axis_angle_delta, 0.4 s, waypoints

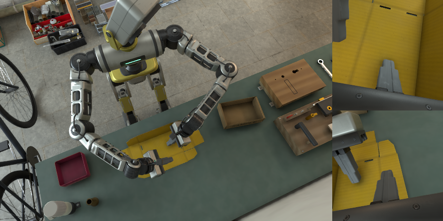R 554 14 53, -3 76 -65, 100 4 0, 0. L 470 42 18, 4 -58 -81, -100 -4 -2, 0. Base. Camera 740 -31 1081, -38 10 -92, 33 94 -4

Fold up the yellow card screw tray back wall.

right position: 4.7 2.1 -3.0; rotation: -0.99 -0.10 -0.06 4.3; gripper: 0.0
left position: -0.4 0.0 -1.1; rotation: 0.60 0.76 -0.26 1.3
base: 0.0 0.0 0.0
